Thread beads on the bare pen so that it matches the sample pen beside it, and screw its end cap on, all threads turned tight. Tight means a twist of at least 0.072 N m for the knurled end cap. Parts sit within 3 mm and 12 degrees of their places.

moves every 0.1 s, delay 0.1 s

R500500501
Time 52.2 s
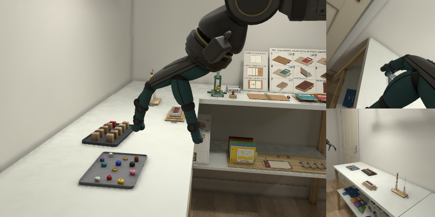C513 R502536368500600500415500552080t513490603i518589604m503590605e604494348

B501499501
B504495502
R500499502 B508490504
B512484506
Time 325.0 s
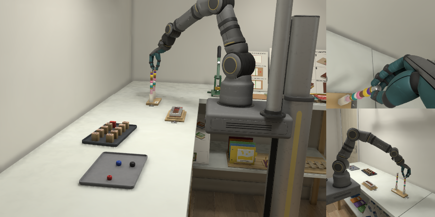C513 R491551686501600498445502584002t508532603i521546605m505549605e554475610

R498498501502552500500
R499498502503534500500
Rt507513495m499488494
hold
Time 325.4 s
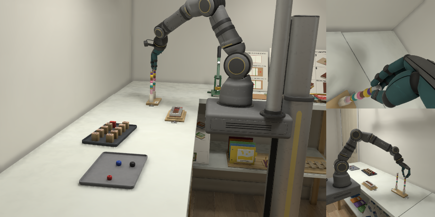C513 R490551686500600500487500599003t510532603i520547605m505550606e545477605

hold
hold
Rt508513495m500490495
Rt504506498i500497499m501495498
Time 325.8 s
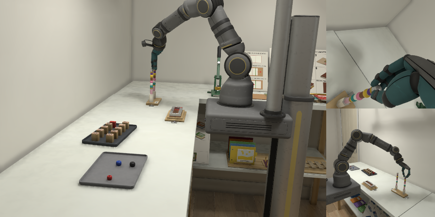C513 R490551686500600500488500599003t510532604i520547605m504549605e545477605

R502499501500497500500t499500500i500501500m500501500
R502499501499481499500t499499500
R502500501499462499500t500499500i500502500m499502500
R502500501499449500500t501498500i500502500m500502500
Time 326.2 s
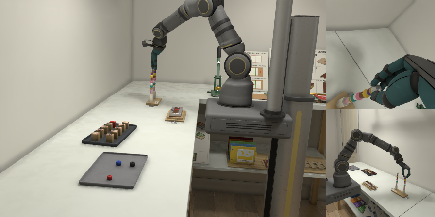C513 R490551686500600500479500598006t509530604i520548605m504551606e548476607

R502499501500443500500t501497500i500504500m500503500
R501498501501442501500t502495500i500506500m501504500
R500498502501438501500i500506500m501502500
R499497502501436502500t502497500i500504500e525513544
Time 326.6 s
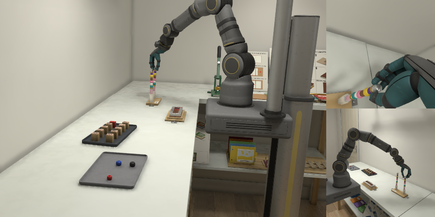C513 R491552686502600499427503568014t510526604i520553605m504555606e558475616

R498496502501449503500i500501500
hold
R499497500500486503500
R499499500t501499501
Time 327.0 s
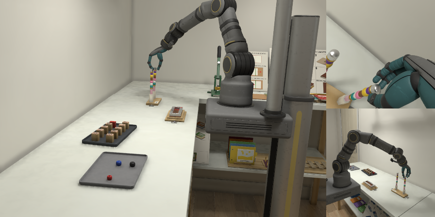C513 R491551687501600500403501524017t512525604i520555605m505555606e562479625

hold
hold
R500500500t500502500i500499500m501497500
R501500500500501500500t500506500i500496500m501494500
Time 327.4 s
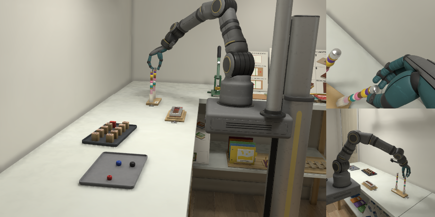C513 R491551687500600500402500522017t513524605i520555605m505554606e562479625

hold
Rt500505500i500496500m500494500
R500500500500501500500t500505499i500496500m500494499
R499500500500502500500t500501499i500496500m500499499
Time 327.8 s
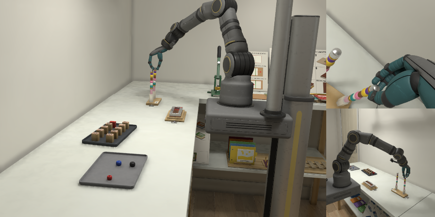C513 R491551687500600500403500523008t513529605i520551605m506549606e563479625

R499500499500509500500t500501499i500498500m500498499
R498500498500518500500t501508498i499498499m499496498
R498500497500533500500t501514496i499496498m499493497
R498500497500546499500
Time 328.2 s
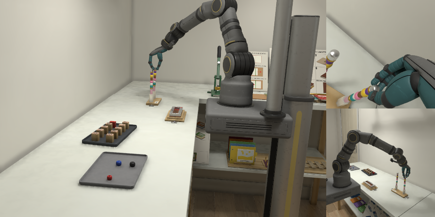C513 R491551687500600500406500534006t513529604i520549605m506548605e562477621

R498500498500554500500i499495498m499493497
R498499499500557500500t503513495i499495498m499492496
R497499500500559501500t504515495i499494498m499491496
R497498501501561501500t505514495i498492498m500493497
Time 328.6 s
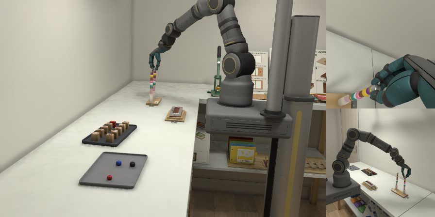C513 R491551686501600498439502579002t510532604i520550605m505546604e554475611

R498497502503552500500t506513495i498492497
R499497502503534500500t507511496i497489496m500497499
hold
R499498501t509511496i497491497m500498499
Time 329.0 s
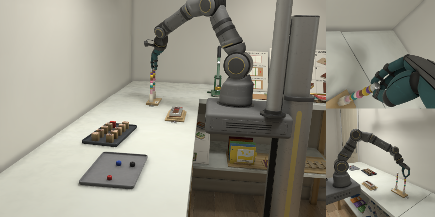C513 R490551686499600499487501599000t508535603i521550605m505543604e546477606

hold
hold
hold
Rt510511496i497490496
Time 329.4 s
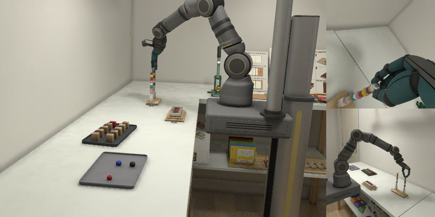C513 R490551686500600500488500599000t508535603i521551606m505543604e546477606

Rt505505498i499495498m500499499
R499499501500496500500t499500500i501500500m500501500
R499499501500480500500t500499500i500501500
R499500501500461499500t500499500i499502500m500502500
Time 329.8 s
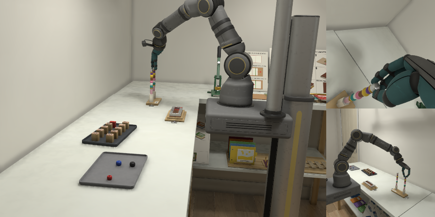C513 R490551686500600500486500599001t507534603i522551606m505544604e547477606

R500500501500447499500t501498500i499503500m500503500
R501500501501442500500t501497500i500503500m500504500
R501499502501439501500t502493501i500505500m500510501
R500498502501436501500t503493501i499504499m501512501
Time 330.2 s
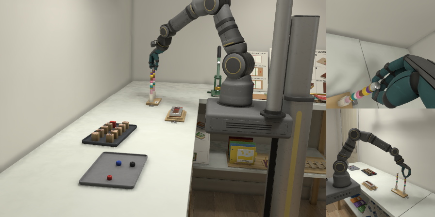C513 R490552686502600499437502578006t508531603i521555606m505546604e556475614

R499497502501437502500t503495501i499501499m501510501
R499496502500453503500t503497501i499498500m501503501
Rm500499501
Ri500498500
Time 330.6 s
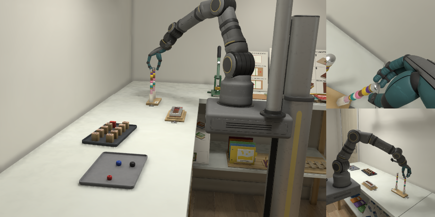C513 R490551687501600500404501528019t512525604i520556605m506557605e562479625

hold
Ri500499500
R500500500500499500500
hold
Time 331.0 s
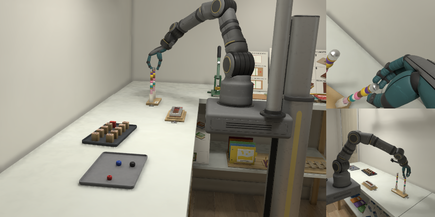C513 R490551687500600500402500522017t512524605i520555605m505555605e562479625

hold
hold
R498500499500501500500t500504500i500497500m500496500
R498500498t500506500i500495500m500494500
R498500498i500495500
